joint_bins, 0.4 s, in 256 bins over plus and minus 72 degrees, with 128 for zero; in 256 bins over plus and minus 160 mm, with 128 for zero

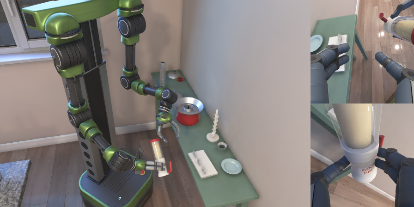R joints 14 -13 96 47 -83 -36, 492 -131 810, 75 60 -27, 55 -36 75, 39, tips 0 -28 145, 12 28 146, -12 28 146. L joints -12 -14 116 47 -84 33, 466 19 879, 67 -43 -60, -68 -67 -28, 46, tips 0 32 145, 12 -31 146, -12 -31 146. Torso joints 633. Base. Camera 936 -833 1806, -45 67 -58, 84 55 -1

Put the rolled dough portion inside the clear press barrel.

128 128 128 128 128 128 49 128 128 128 128 128 128 128 128 128 119 151 111 107 117 159 93 128 128 128 128 128 128 128 128 128 128 128 128 128
